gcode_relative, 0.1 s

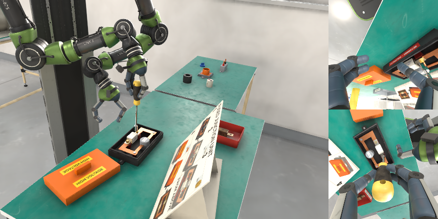R 298 188 229, -1 0 -100, -97 -25 1, 22, tips 0 -22 145, 12 15 145, -12 19 145. L 225 94 80, 37 -17 -91, 42 91 0, 59, tips 0 39 137, 12 -38 138, -12 -37 138. Base. Camera 1154 -188 685, -75 44 -49, 48 87 6

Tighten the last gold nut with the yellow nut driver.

T1 G91 G1 X0.7 Y0.6 Z-2.4 A0.0 B-0.1 C6.5 S6.6
T2 G91 G1 X0.0 Y0.0 Z0.0 A0.0 B0.0 C0.0 S59.2
